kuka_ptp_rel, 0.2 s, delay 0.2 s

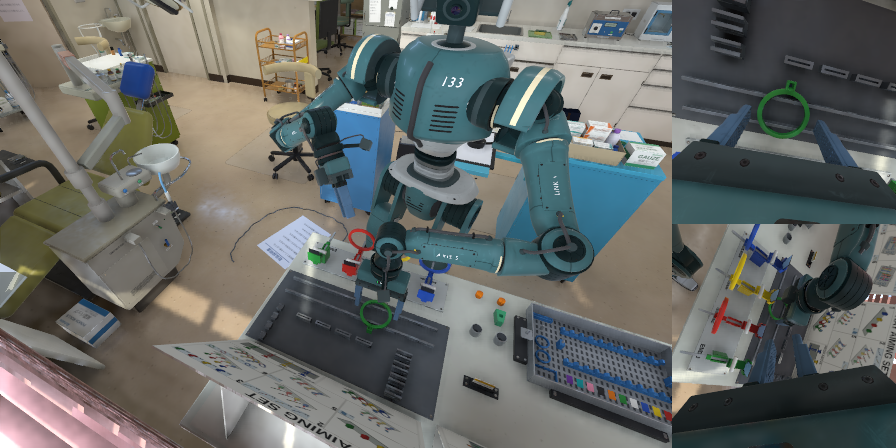R joints 52 26 -51 119 66 -84 -77, 408 13 1068, 17 58 -80, 42 69 59, 24. L joints 56 37 -77 101 54 -85 82, 452 155 873, 14 5 -99, 34 -94 0, 88. Torso joints 472. Base. Camera 813 362 1533, -53 -50 -69, -69 73 0

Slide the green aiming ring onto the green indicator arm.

R: PTP_REL {A1 -0.01, A2 0.06, A3 0.03, A4 0.11, A5 0.03, A6 -0.03, A7 0.05}
